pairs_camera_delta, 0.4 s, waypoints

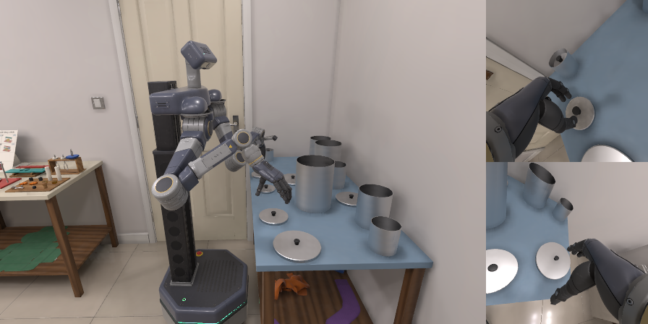R 110 124 952, 3 94 33, 92 11 -38, 96, tips 15 -12 123, 21 106 124, 4 106 125, -13 107 122, -28 104 102. L 129 -19 1730, 3 94 34, -15 34 -93, 40, tips 15 -19 124, 24 -74 125, 6 -75 125, -10 -40 66, -22 -39 59. Base. Camera 1378, -3 -94 -33

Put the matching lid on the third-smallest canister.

R: position x=+0 y=+0 z=+0 thumb thumb_x=+0 thumb_y=+0 thumb_z=+0 | L: position x=+1 y=+30 z=+8 rotation rx=-0.3 ry=+0.5 rz=+0.3 grip=-1 thumb thumb_x=+0 thumb_y=-1 thumb_z=+0 index index_x=+0 index_y=+0 index_z=+0 middle middle_x=+0 middle_y=+2 middle_z=+0 ring ring_x=+0 ring_y=-1 ring_z=+0 little little_x=+1 little_y=+0 little_z=+0 | base forward=+0 left=+0 turn_left=+0.0
